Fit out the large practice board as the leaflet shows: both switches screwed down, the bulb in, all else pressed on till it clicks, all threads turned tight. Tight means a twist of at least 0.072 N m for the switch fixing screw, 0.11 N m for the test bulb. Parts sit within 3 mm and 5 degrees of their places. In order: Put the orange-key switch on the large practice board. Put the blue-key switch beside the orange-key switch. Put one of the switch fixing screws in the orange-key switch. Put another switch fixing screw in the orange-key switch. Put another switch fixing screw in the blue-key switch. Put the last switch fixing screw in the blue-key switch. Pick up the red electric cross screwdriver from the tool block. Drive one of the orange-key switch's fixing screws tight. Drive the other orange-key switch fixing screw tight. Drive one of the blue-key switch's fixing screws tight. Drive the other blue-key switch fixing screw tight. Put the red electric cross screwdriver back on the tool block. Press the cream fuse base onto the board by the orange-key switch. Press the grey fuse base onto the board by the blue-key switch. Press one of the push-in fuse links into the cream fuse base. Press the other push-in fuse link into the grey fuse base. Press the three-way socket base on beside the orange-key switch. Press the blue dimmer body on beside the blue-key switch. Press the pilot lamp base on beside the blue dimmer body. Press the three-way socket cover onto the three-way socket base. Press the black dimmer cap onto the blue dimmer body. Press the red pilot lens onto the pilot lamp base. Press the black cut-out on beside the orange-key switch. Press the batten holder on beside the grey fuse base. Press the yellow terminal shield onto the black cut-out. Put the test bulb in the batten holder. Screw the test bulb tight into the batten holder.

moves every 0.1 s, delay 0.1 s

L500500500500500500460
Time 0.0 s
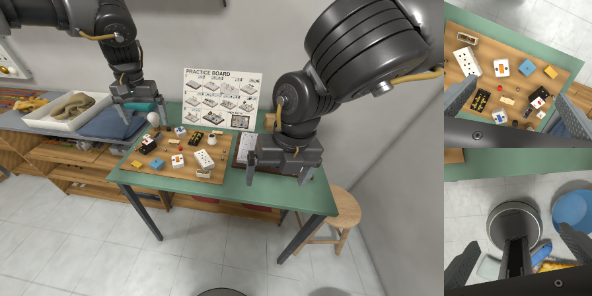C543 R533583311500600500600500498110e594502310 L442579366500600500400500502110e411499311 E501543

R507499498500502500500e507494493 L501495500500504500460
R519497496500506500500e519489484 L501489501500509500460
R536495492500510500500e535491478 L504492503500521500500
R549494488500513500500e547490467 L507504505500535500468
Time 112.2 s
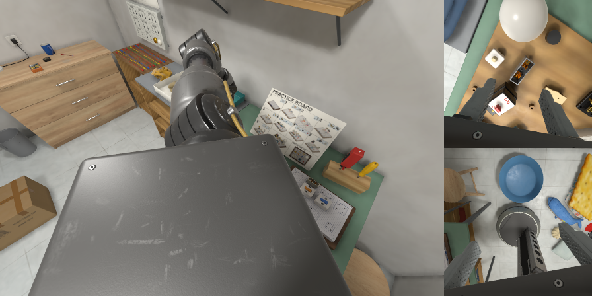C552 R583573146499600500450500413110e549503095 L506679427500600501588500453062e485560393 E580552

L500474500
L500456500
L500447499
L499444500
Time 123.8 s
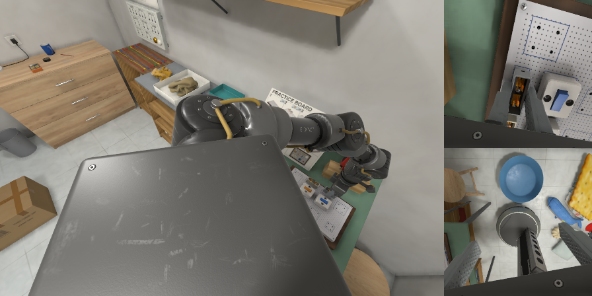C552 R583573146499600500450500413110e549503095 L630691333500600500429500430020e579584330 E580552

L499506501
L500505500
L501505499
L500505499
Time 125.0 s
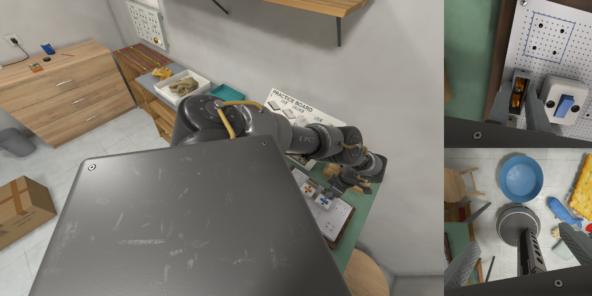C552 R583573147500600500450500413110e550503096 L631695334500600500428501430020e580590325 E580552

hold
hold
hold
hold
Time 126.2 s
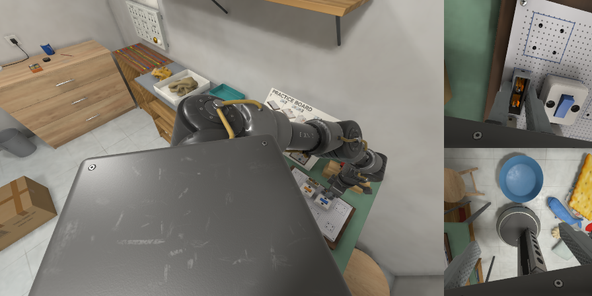C552 R583573146499600500450500413110e549503095 L629695333500600500428500430020e578588327 E580552

hold
hold
L500500500500500500510
L500500500500500500507
hold
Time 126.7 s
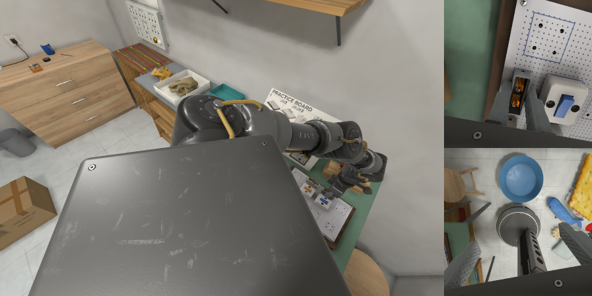C552 R583573146499600500450500413110e549503095 L629695333500600500428500430020e578588326 E580552

hold
L499499500
L499489500
L498477502
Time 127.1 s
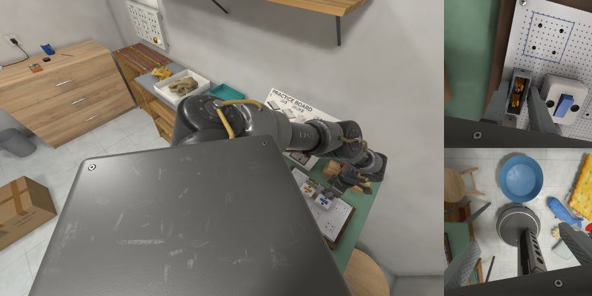C552 R583573146499600500450500413110e549503095 L629694333500600500428500430027e578588327 E580552

L486471511
L469471521
L456479531
L448490536500499500510
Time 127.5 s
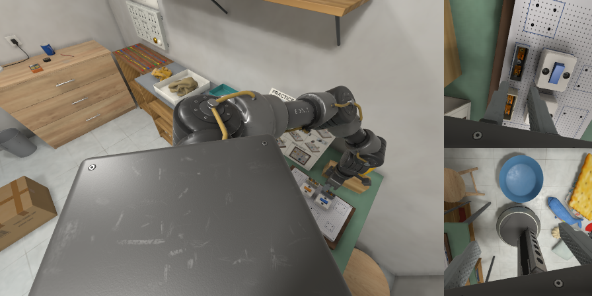C552 R583573146499600500450500413110e548503095 L621683339501600501428501430027e575576344 E580552

L444498537
L446500536
L446501536499500501500
L445501537e451498539
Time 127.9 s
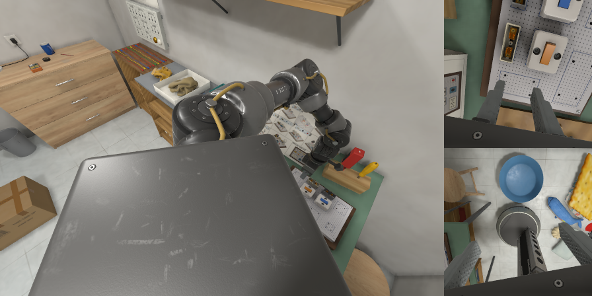C552 R583573146499600500450500413110e549503095 L599682354501600501429501430037e559569366 E580552

L445501537
L445501538
L446500537
L446501536
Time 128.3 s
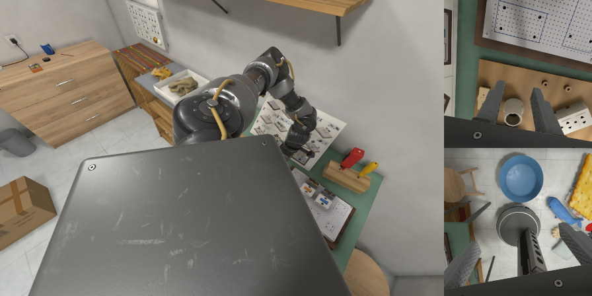C552 R583573146499600500450500413110e549503095 L576682370500600500429501430037e538568381 E580552

L446501536e447498519
L446500537
L446500538500499500500
L446500537
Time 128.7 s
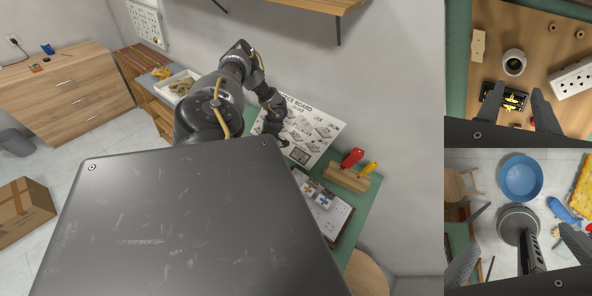C552 R583573146499600500450500413110e549503095 L553682385500600500429500430037e516566390 E580552

L446501537
L447503536
L452509532
L459515528
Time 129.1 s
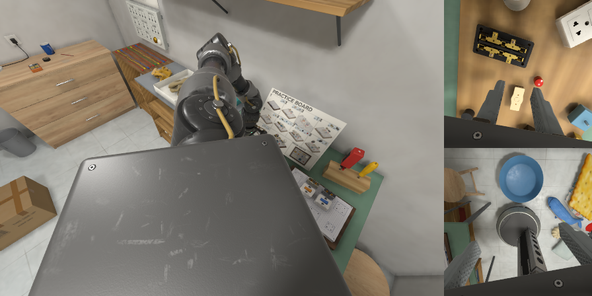C552 R583573146499600500450500413110e549503095 L531683401500600500429500429037e498562393 E580552

L474519519
L488519509
L498512502
hold
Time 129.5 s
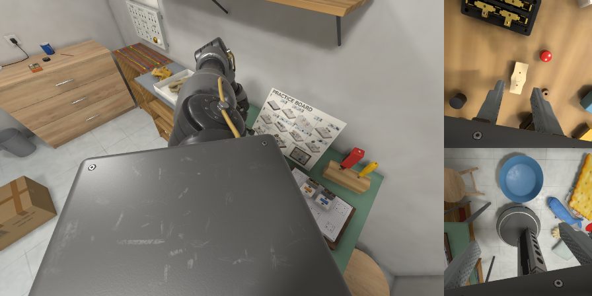C552 R583573146500600500450500413110e549503095 L521691407500600500429500429037e496565392 E580552

L500500499
hold
hold
L500506500500499500500
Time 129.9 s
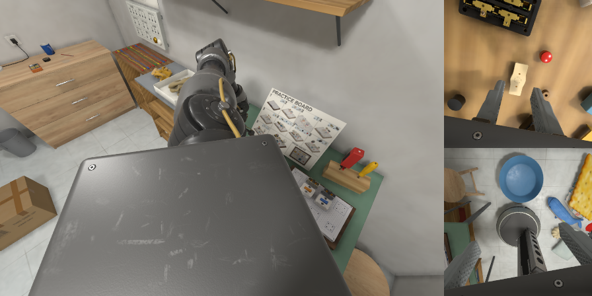C552 R583573146500600500450500413110e549503095 L521691407500600500429500429037e497565392 E580552

L501514500
L500518499
L500518499
L500514500
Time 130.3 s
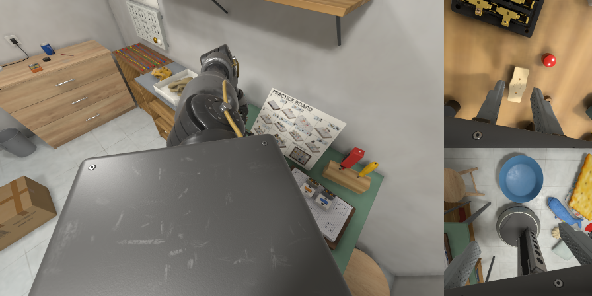C552 R583573146499600500450500413110e549503095 L521697407500600500430500429037e499569392 E580552

L500510500
L500505500
L499502500
L500501500
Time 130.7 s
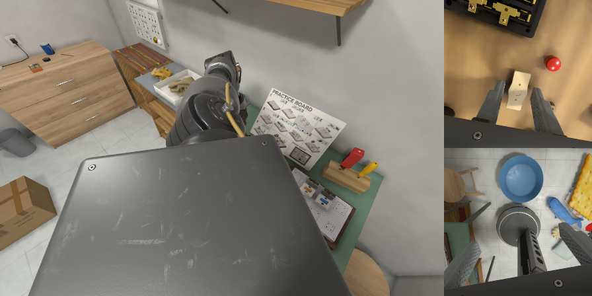C552 R583573146499600500450500413110e549503095 L521700407500600500430500429037e502573391 E580552

hold
hold
L500499500500500500463
hold
hold
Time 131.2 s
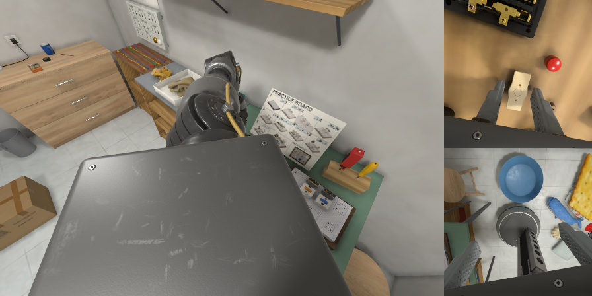C552 R583573146499600500450500413110e549503095 L521700407500600500430500429037e502573391 E580552

hold
hold
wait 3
L501487499
L505474496
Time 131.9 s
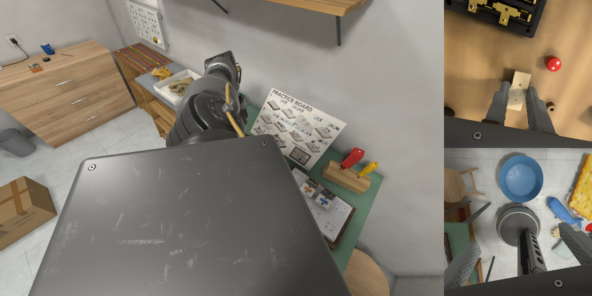C552 R583573146499600500450500413110e549503095 L521700407500600500430500429024e502573391 E580552

L521469486
L540472474
L553480467
L557488464
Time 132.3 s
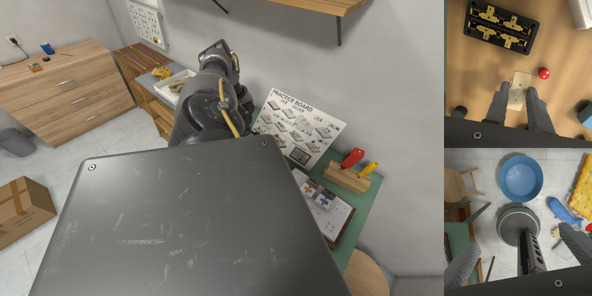C552 R583573146500600500450500413110e549503095 L530689401501600501430501429024e500565392 E580552

L560492463
L558493464500501500500
L558492463
L557492463
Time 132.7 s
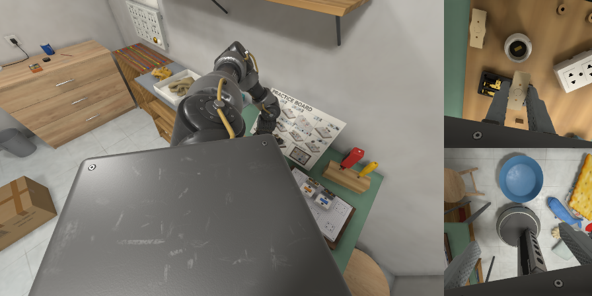C552 R583573146499600500450500413110e548502095 L554685386500600500429500429024e514568390 E580552

L559492462
L558493463
L558493464e553503474
L557493464500501500500
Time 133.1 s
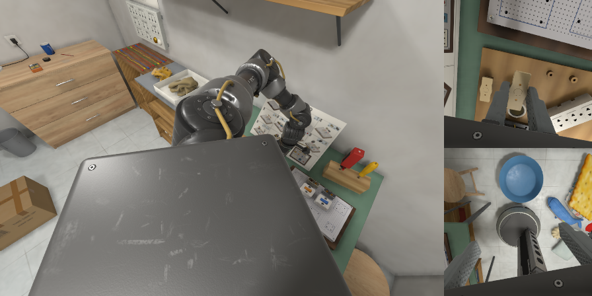C552 R583573146500600500450500413110e549502095 L579682371500600500429500429024e535571383 E580552

L557492464
L556494464
L552502467
L545511471501501500500
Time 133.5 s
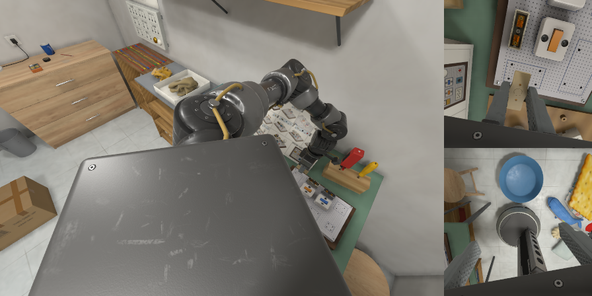C552 R583573146500600500450500413110e549503095 L602679356500600500429500430024e555572369 E580552

L527517483
L512518493
L502512500
hold
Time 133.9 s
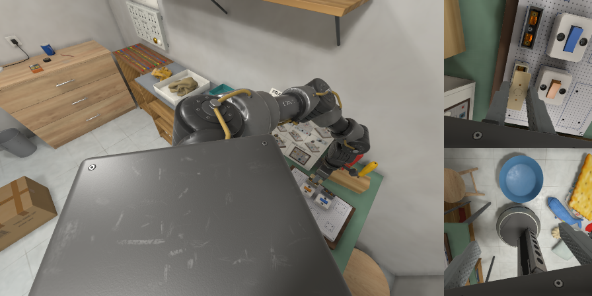C552 R583573146499600500450500413110e548503095 L615685347500600501428500431024e567578355 E580552

hold
hold
L500500499
hold
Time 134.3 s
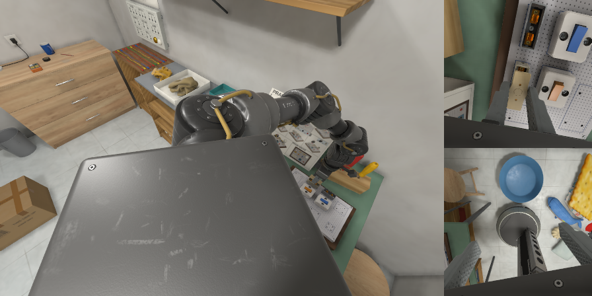C552 R583573146500600500450500413110e549503095 L616686347500600501428501431024e567579354 E580552

L500501500
L500503500499499500500
L500505499
L500506499
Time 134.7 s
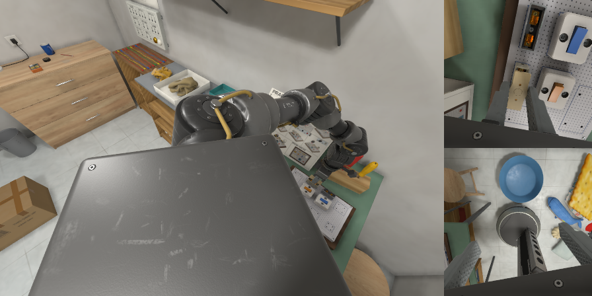C552 R583573146499600500450500413110e549503095 L616686347500600500428500430024e567579354 E580552

L500505500
L499505500
L499505500
L500505501
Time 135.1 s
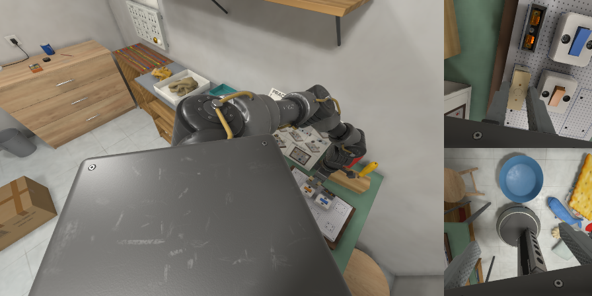C552 R583573146499600500450500413110e549503095 L615689347500600500429500430024e567581353 E580552

L500505501
L500505500
L500506499
L500506500
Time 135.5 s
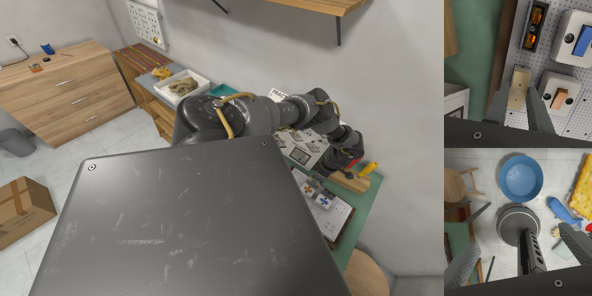C552 R583573146499600500450500413110e549503095 L616691347500600500429500430024e568583352 E580552

L500509500
L500511500
L500513500
L500514499
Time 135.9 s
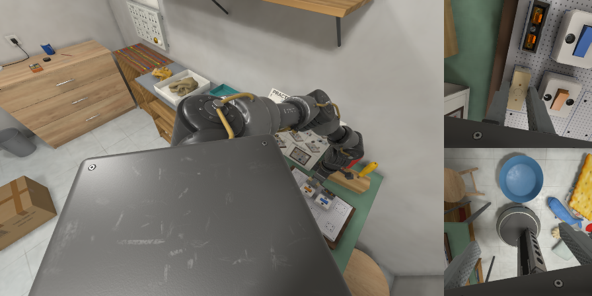C552 R583573147500600500450500413110e550503096 L616691348500600500429500430024e569583351 E580552

L502502501
L501502500
hold
hold
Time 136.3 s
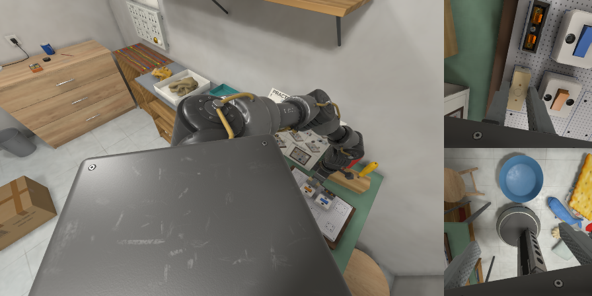C552 R583573146499600500450500413110e549503095 L616691347500600500429500430024e568583351 E580552

hold
hold
L500500499
L500499499
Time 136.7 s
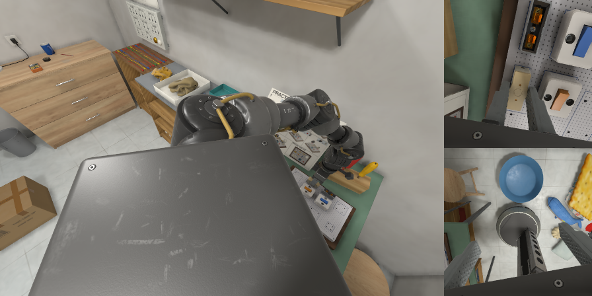C552 R583573146500600500450500413110e549503095 L616691347500600500429500430024e568583351 E580552

hold
hold
hold
hold
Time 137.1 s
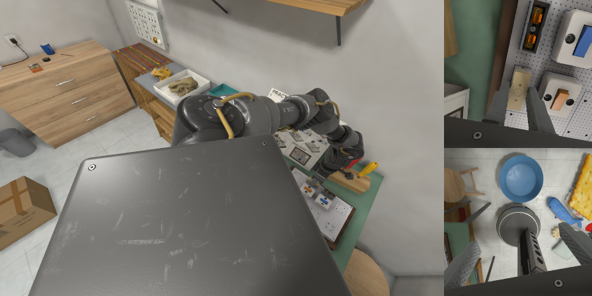C552 R583573146499600500450500413110e549503095 L615691347500600500429500430024e568583351 E580552

L501498499500500500510
L501498499500500500506
hold
hold
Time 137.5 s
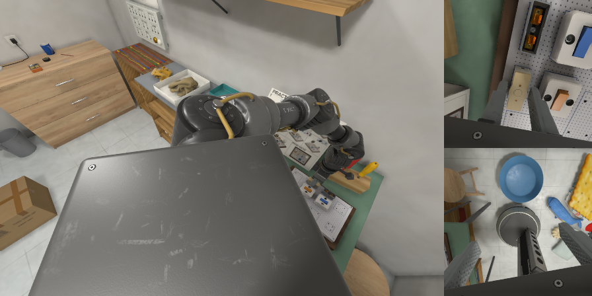C552 R583573146499600500450500413110e549503095 L616691347500600500429500430032e568583351 E580552

L499499500
L498490502
L496480506
L485476518
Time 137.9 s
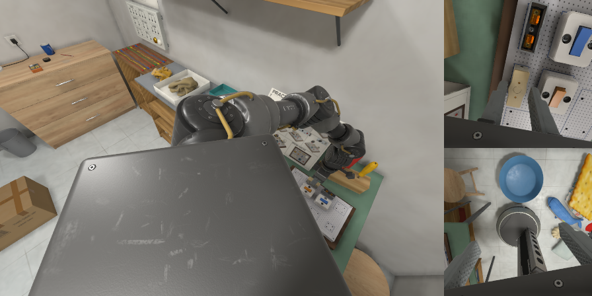C552 R583573146499600500450500413110e549503095 L615688347500600500429500430030e567581353 E580552

L471480532
L462488543
L459496546499500500507
L458501548
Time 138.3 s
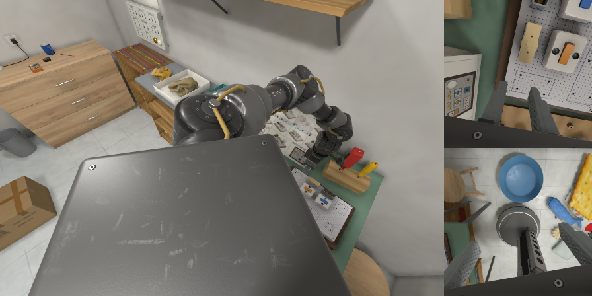C552 R583573146499600500450500413110e549503095 L603681361500600501429501430030e558574367 E580552

L459503546500499500500
L460504545
L460506544
L465512540
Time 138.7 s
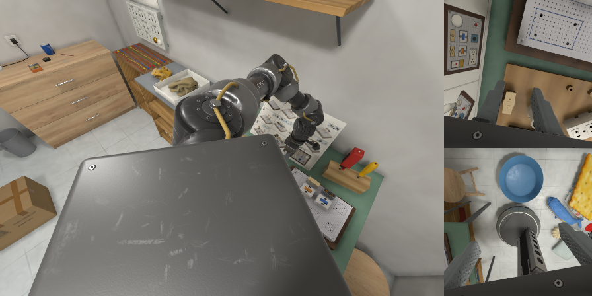C552 R583573146499600500450500413110e549503095 L586682381501600500429501429037e541572379 E580552

L473518531
L483520519
L494517508
L499510502
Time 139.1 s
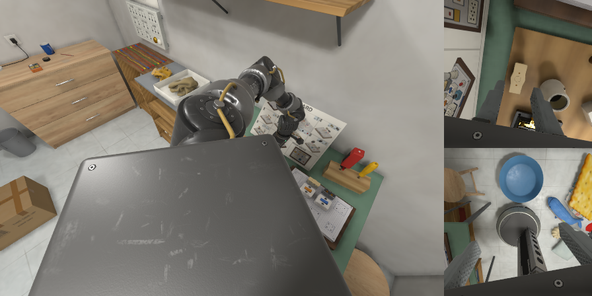C552 R583573146500600500450500413110e549503095 L577689392501600500429500429037e534574382 E580552

hold
hold
hold
L500507499500499500500
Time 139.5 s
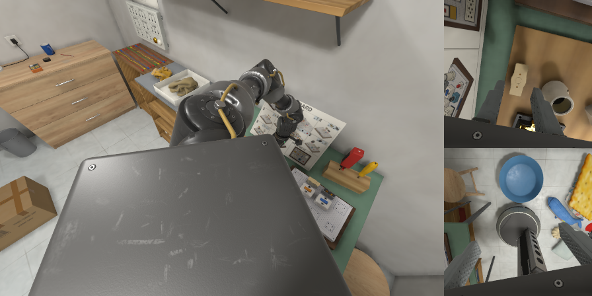C552 R583573146499600500450500413110e549503095 L576691392500600500429501429037e534576382 E580552

L500515499
L500519499
L500518500
L500513500
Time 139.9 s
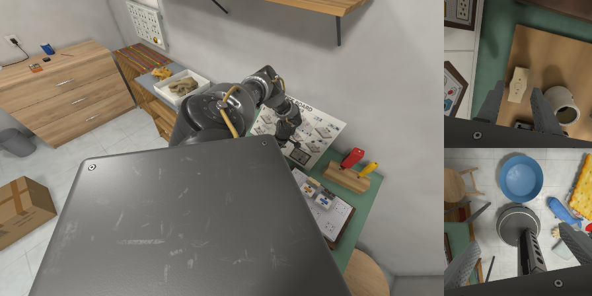C552 R583573146499600500450500413110e549503095 L576697392500600500430500429037e536580379 E580552

L500508500
L500504500
L500503499
hold
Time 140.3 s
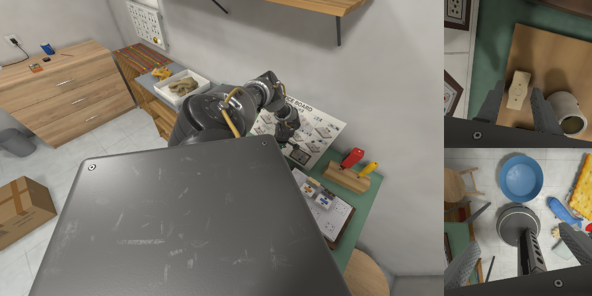C552 R583573146500600500450500413110e549503095 L576700392500600500430500429037e537583377 E580552

L500500500
L500499501500500500463
hold
L500500500
hold
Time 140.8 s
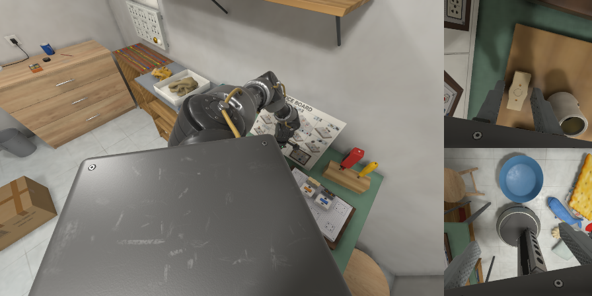C552 R583573146499600500450500413110e549503095 L576700392500600500430500429033e537584377 E580552

hold
hold
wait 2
L500487499
L504475496
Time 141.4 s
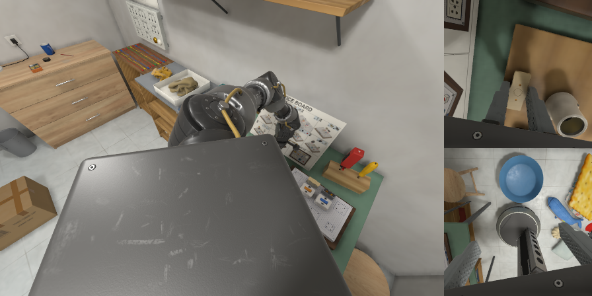C552 R583573146499600500450500413110e549503095 L576700392500600500430500429024e537584377 E580552

L516468482
L529470467
L540476456
L545484451500501501500
